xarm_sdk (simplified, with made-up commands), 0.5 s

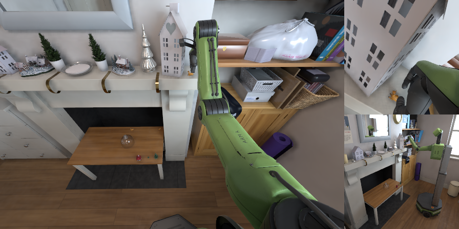R 705 -274 775, 1 0 -100, 96 -27 1, 11, tips 17 29 106, 18 65 108, 6 43 73, -10 40 65. Base. Head -14 45. Camera 129 -20 1064, 69 -17 -70, -25 -97 0
arm.set_servo_cartesian([705.2, -273.7, 774.9, 179.3, -0.5, 74.2])
arm.set_gripper_position(94)
arm.move_thumb(17.3, 28.6, 106.5)
arm.move_index(17.7, 65.0, 107.6)
arm.move_middle(6.3, 43.3, 73.3)
arm.move_ring(-9.7, 40.0, 65.5)
base.move(0.0, 0.0, 0.0)
head.move(-14.3, 44.8)

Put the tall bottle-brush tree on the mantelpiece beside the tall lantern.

arm.set_servo_cartesian([663.6, -279.5, 797.6, 170.9, -3.5, 69.0])
arm.set_gripper_position(93)
arm.move_thumb(17.1, 28.6, 106.6)
arm.move_middle(6.3, 43.4, 73.6)
arm.move_ring(-9.7, 40.2, 65.2)
head.move(-14.2, 44.7)
